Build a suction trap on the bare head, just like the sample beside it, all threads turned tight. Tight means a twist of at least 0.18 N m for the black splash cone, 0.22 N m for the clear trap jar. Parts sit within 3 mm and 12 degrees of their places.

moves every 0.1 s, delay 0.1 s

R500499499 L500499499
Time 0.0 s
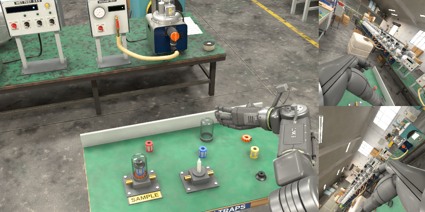C535 R652672531403484480479499598080t513490603i518589604m503590605r489590602l476588586e713749487 L549653470485534593598492519081t513510603i518411604m503411605r489410602l476412586e562633362

B502503501
B506509503
R498500500 L498500500 B511518505
B517528507
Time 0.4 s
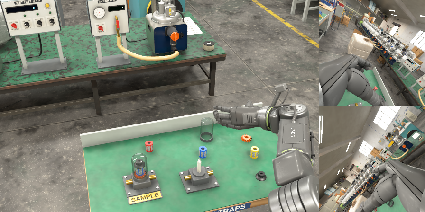C535 R650672531404484479479499598080t513490603i518589604m503590605r489590602l476588586e711748488 L547652469484534592598493520081t513510603i518411604m503411605r489410602l476412586e560633361

B522537510
B526544512
B529549513
B532553514
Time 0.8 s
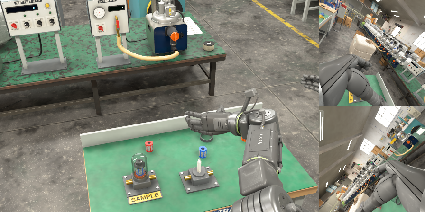C535 R625673528404484476476499597080t513490603i518589604m503590605r489590602l476588586e691749487 L524653463481534592597492523081t513510603i518411604m503411605r489410602l476412586e544633356

B534556516
B535558516
B534558516
B533556515
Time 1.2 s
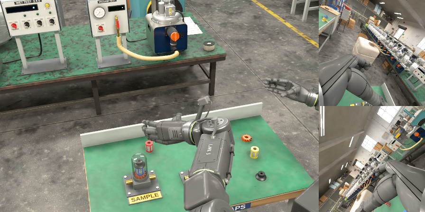C535 R591673524405484472471499596080t513490603i518589604m503590605r489590602l476588586e660749485 L493653454477534591596492527081t513510603i518411604m503411605r489410602l476412586e518633348

B531551514
B528546512
B524540511
B519532509
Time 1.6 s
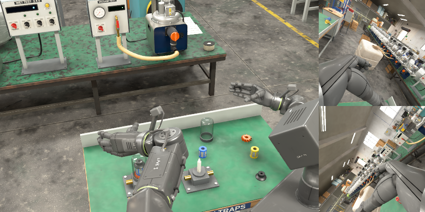C535 R558673517407485467467499594080t513490603i518589604m503590605r489590602l476588586e624749481 L463653443473534590595492531081t513510603i518411604m503411605r489410602l476412586e490633337

B514523507
B509514504
hold
hold
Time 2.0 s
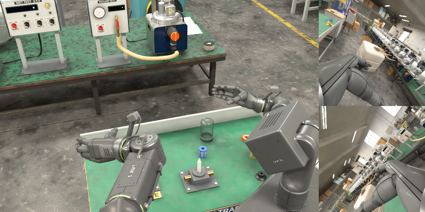C535 R548672515407485466466499594080t513490603i518589604m503590605r489590602l476588586e615749480 L454653439472534590594492533081t513510603i518411604m503411605r489410602l476412586e483633335

hold
hold
hold
hold
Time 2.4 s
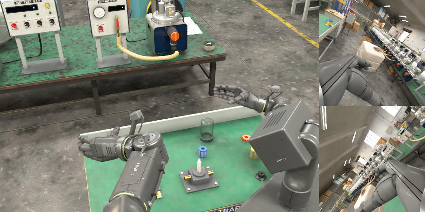C535 R549673515407484466466499594080t513490603i518589604m503590605r489590602l476588586e616749480 L455653440472534590594492533081t513510603i518411604m503411605r489410602l476412586e483633335

hold
R500499498
hold
hold
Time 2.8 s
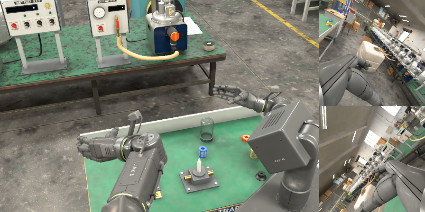C535 R549673515407484466466499594080t513490603i518589604m503590605r489590602l476588586e615749480 L455653440472534590594492533081t513510603i518411604m503411605r489410602l476412586e483633335

hold
E497500
E481499
E453498
E419496
E389495
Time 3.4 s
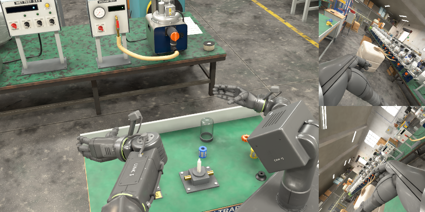C535 R549672515407484466466499594080t513490603i518589604m503590605r489590602l476588586e615749480 L455653440472534590594492533081t513510603i518411604m503411605r489410602l476412586e483633335

E368494
E361494
E368494
E388495
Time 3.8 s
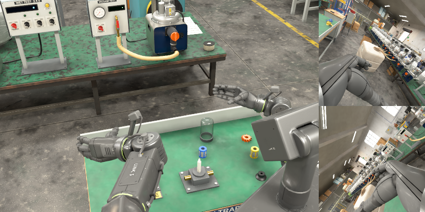C535 R549673515407484466466499594080t513490603i518589604m503590605r489590602l476588586e615749480 L455653440472534590594492533081t513510603i518411604m503411605r489410602l476412586e483633335

E419497
hold
hold
hold
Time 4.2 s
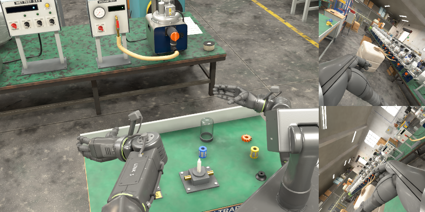C535 R549673515407484466466499594080t513490603i518589604m503590605r489590602l476588586e615749480 L455653440472534590594492533081t513510603i518411604m503411605r489410602l476412586e483633335

hold
hold
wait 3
Ri499500500m500489500r500496501
Ri497500500m500467492r500476499l501487505
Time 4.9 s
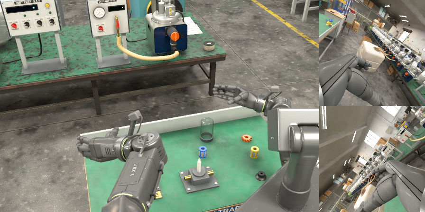C535 R549673515407484466466499594080t513490603i518589604m503589605r489590602l476588586e615749480 L455653440472534590594492533081t513510603i518411604m503411605r489410602l476412586e483633335

Ri496500500m501453473r501450481l504461502
Ri496500500m502461461r502451459l506447481
Rm502481467r502472457l505461461
Rr501493473l502484465
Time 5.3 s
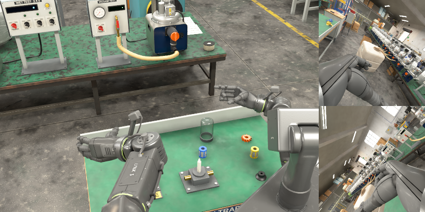C535 R549672515407484466466499594061t513490603i513589604m505539573r491536574l481539579e615749480 L455653440472534590594492533081t513510603i518411604m503411605r489410602l476412586e483633335

Rm500499494l500499483
Rr500500497l500501494
R503503501500501498500t500504501i500494501
R508511507501503492500
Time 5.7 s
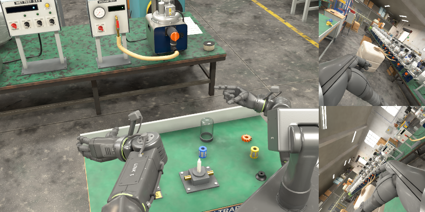C535 R549673515407484466466499594060t513489603i513589604m505537563r491534556l482532551e616749480 L455653440472534590594492533081t513510603i518411604m503411605r489410602l476412586e483633335

R515522514501505485500t500505501e538489504
R522534522502508476500t500504500e559480505
R527542527502509470500e570471504
R529547530503511467500t500501500e571463502
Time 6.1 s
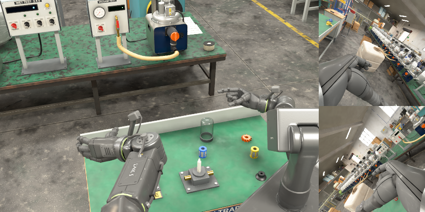C535 R554682521404503472473504596051t513496604i513583605m505537563r491534556l482533550e632743481 L455653440472534590594492533081t513510603i518411604m503411605r489410602l476412586e483633335

R529548531503511466500e564459501
R528548531503511466500e556456501
R527548531503511466500e548452503
R527549531503511466500e537454505
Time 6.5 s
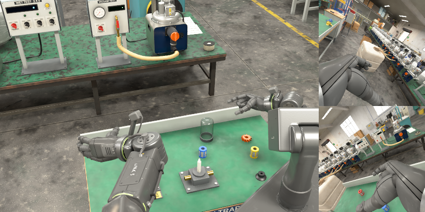C535 R564700532410541485488510599051t513496604i513583605m505537563r491534556l482533550e652729480 L455653440472534590594492533081t513510603i518411604m503411605r489410602l476412586e483633335

R527549531503511466500e530452507
R526549531503511466500e520454510
R526549531503511466500
R526549532503511467500
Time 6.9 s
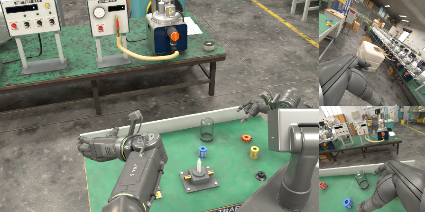C535 R573716542429570495503510599051t513496604i513583605m505537563r491534556l482533550e660717482 L455653440472534590594492533081t513510603i518411604m503411605r489410602l476412586e483633335

R526549533503511468500
R526549535502510471500
R525545534502508476500
R522537530502506482500
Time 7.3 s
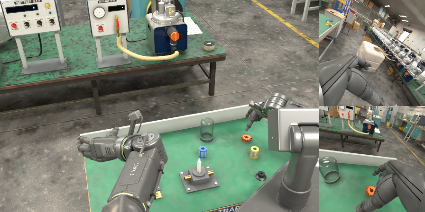C535 R584736555463593503519504598051t513496604i513583605m505537563r491534556l482533550e660701489 L455653440472534589594492533081t513510603i518411604m503411605r489410602l476412586e483633335

R517526522502505488500
R510513512501503493500
R505504504
hold
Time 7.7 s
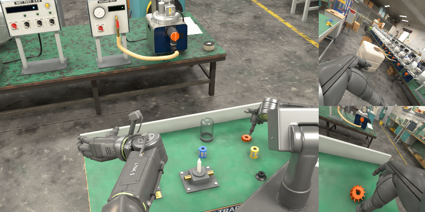C535 R590745562476597506524500597051t513496604i513583605m505537563r491534556l482533550e657688494 L455653440472534589594492533081t513510603i518411604m503411605r489410602l476412586e483633335

hold
hold
hold
R501498498
R501498497
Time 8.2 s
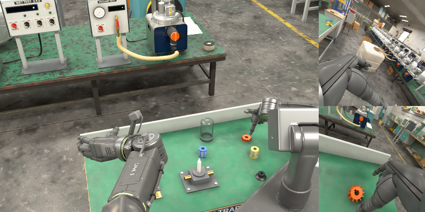C535 R590745562477597506524500597051t513496604i513583605m505537563r491534556l482533550e657688494 L455653440472534590594492533081t513510603i518411604m503411605r489410602l476412586e483633335

hold
hold
hold
R500498500501495500500e503510497
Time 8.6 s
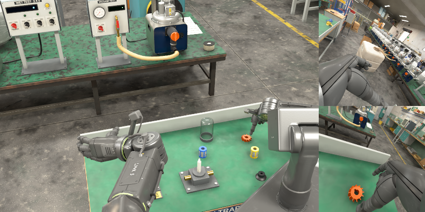C535 R591745562477597506524500597051t513496604i513583605m505537563r491534556l482533550e657690493 L455653440472534590594492533081t513510603i518411604m503411605r489410602l476412586e483633335

R501497501501489500500
R501497503500481500500
R501497504500477501500
R501499504500478501500e505509494
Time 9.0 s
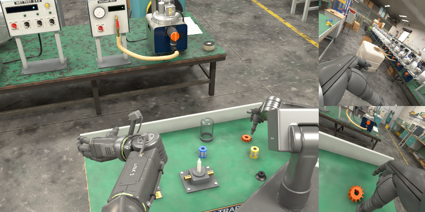C535 R591744563476597502510500600051t513496604i513583605m505537563r491534556l482533550e658696491 L455653440472534590594492533081t513510603i518411604m503411605r489410602l476412586e483633335

R500500503501482501500e502505497
R500500501501489500500
R500500500
hold
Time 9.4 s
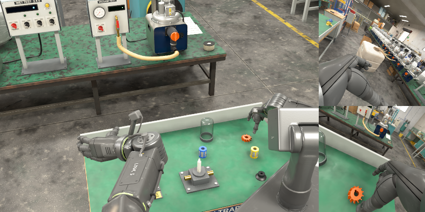C535 R591744564476597498490500600051t513496604i513583605m505537563r491534556l482533550e659699490 L455653440472534590594492533081t513510603i518411604m503411605r489410602l476412586e483633335

hold
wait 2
R503498500e500510498
R505498500e498525495
Re494539493
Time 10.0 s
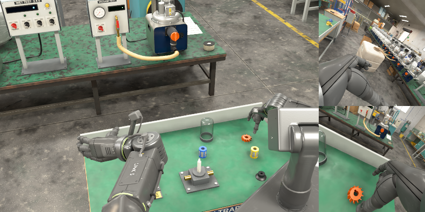C535 R591744564476597498490500599051t513496604i513583605m505537563r491534556l482533550e659702489 L455653440472534590594492533081t513510603i518411604m503411605r489410602l476412586e483633335

R499500498e489541494
R496501497e488533497
R495500497e491519499
Re496508500
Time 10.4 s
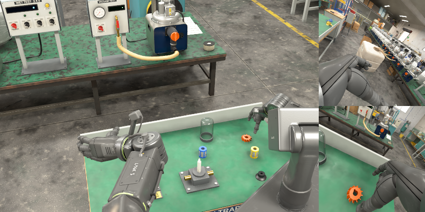C535 R591745564476597498490500599051t513496604i513583605m505537563r491534556l482533550e657712488 L455653440472534589594492533081t513510603i518411604m503411605r489410602l476412586e483633335

hold
hold
hold
R498510499t500503500i500495500
R496521499t500505500i500493500
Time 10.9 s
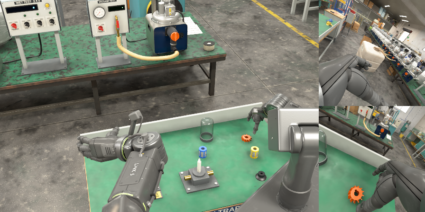C535 R591745564476597498490500599051t513496604i513583605m505537563r491534556l482533550e656714488 L455653440472534590594492533081t513510603i518411604m503411605r489410602l476412586e483633335

R493530498t500505500i500494500
R493532498i500498500
R493530498500499500500t500509501i500490501m500500499r500500499l500500499
R494525498t500502500i500499500m500500499
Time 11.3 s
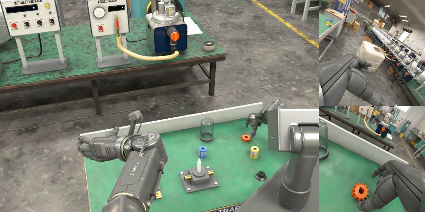C535 R588755564476597498490500599042t513502604i513576605m505537563r491534556l482533550e654719487 L455653440472534589594492533081t513510603i518411604m503411605r489410602l476412586e483633335

R496516498i500501500m501500500
Rm500500501l501500500
hold
hold
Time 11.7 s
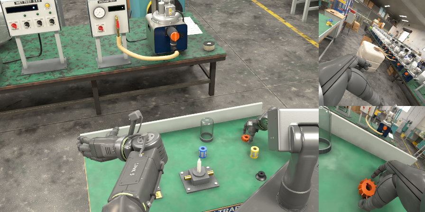C535 R587760564476597497489500599039t513504605i513575605m505537563r491534555l482533550e653721486 L455653440472534589594492533081t513510603i518411604m503411605r489410602l476412586e483633335

hold
Rt500505500i500494500
Rt500511500i500488500
Rt500512500i500488500
Rt500510500i500489500
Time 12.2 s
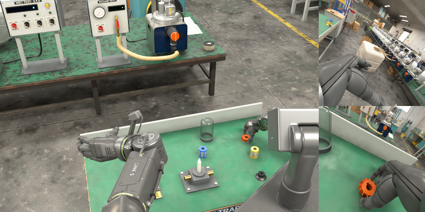C535 R587760564476597497489500599027t513511605i513565605m505537563r491534555l482533550e653721486 L455653440472534590594492533081t513510603i518411604m503411605r489410602l476412586e483633335

Rt500500499i500498500m500500499
R499498497t500507499i501491498m500500498r500500499l500500499
R495493493500497500500t501514498i502484497m500500497r500500497l500500498
R489487487500493500500t501518497i502483496m500500497
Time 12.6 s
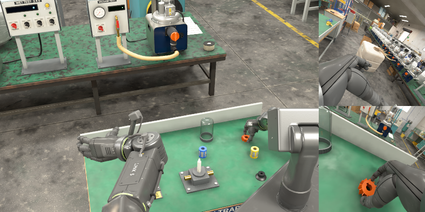C535 R587760563476597497488500599026t513511604i513563605m505537561r491534554l482533549e653721486 L455653440472534589594492533081t513510603i518411604m503411605r489410602l476412586e483633335

R480477477500484500500t501520496i502482496m500500497l501500498
R471468468500476500500m500500497r500500498l501501498
R466463462500467500500r500500498
R464464460500461500500m500500497r500500498l500500498
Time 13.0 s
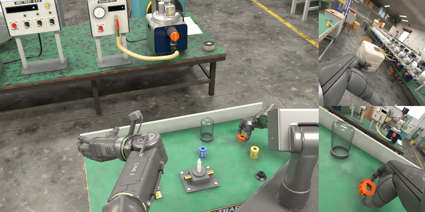C535 R578751554478597492465500594025t513512604i513563605m505537557r492534551l483534546e654716488 L455653440472534589594492533081t513510603i518411604m503411605r489410602l476412586e483633335

R466467462500457500500
R468471465500455500500m500500498r500500498l500500498
R470474467499455501500t502519497m500500498r500501498
R470475468499454501500e473501518
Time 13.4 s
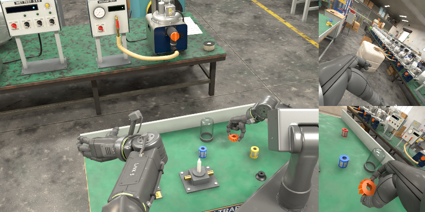C535 R567742543484597483428500569025t513512604i513563605m505537555r492534549l482533545e652712492 L455653440472534589594492533081t513510603i518411604m503411605r489410602l476412586e483633335

R471476469499454501500e469498520
R471476469500454501500m500501499r500501499l500501499e465494522
R471476469500455501500e462491522
R471477468500454501500e461482523
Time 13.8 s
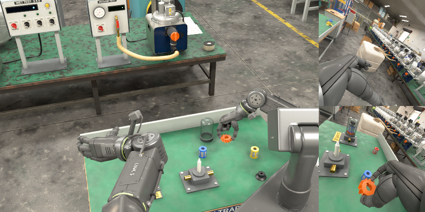C535 R557735533495597477403501523025t513512604i513563605m505537553r492535548l482534543e643711498 L455653440472534589594492533081t513510603i518411604m503411605r489410602l476412586e483633335

R470477468500454500500e462466524
R470478467500454500500e461450524
R469481466499455500500r500501499l500501500e458441521
R469486464499456501500e453440516 Le500500500
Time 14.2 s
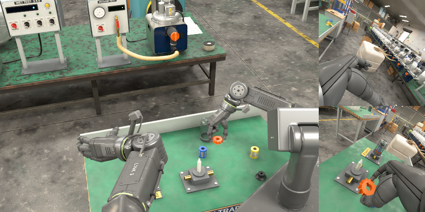C535 R547728522508597477405501469025t513512604i513563605m505538553r492535548l482534543e630702507 L455653440471534589594492533081t513510603i518411604m503411605r489410602l476412586e483633335

R466495461500458501500e445447510
R463503458500461500500e440457505 Le502498500
R467509462501469500500e444471501
R474512469501478500500e457482498
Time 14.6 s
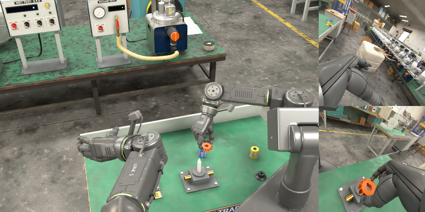C535 R533727508519597484434500425025t513512604i513563605m505538553r492536547l482535543e608681512 L455653440472534589594492533081t513510603i518411604m503411605r489410602l476412586e483633335

R485509481500487500500
hold
hold
hold
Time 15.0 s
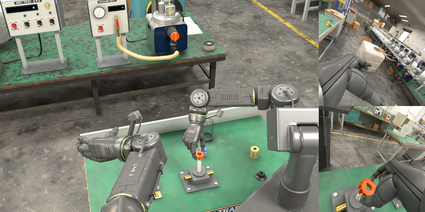C535 R529729504520597486443500418025t513512604i513563605m505538553r492536547l482535543e602679512 L455653440472534590594492533081t513510603i518411604m503411605r489410602l476412586e483633335

R501499499
hold
R501500498500499501500
R502502498501496501500e498497499
R502507498501495501500
R501512499e494498499
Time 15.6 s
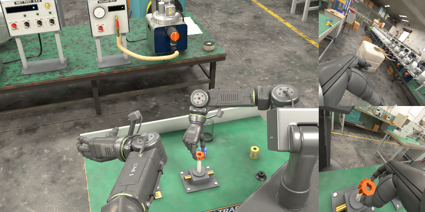C535 R529730504520597487445500417025t513512604i513563605m505538553r492536547l482535543e602679512 L455653440472534590594492533081t513510603i518411604m503411605r489410602l476412586e483633335

R501519499e495503500
R501526499e496506500
R501530499
R501530500
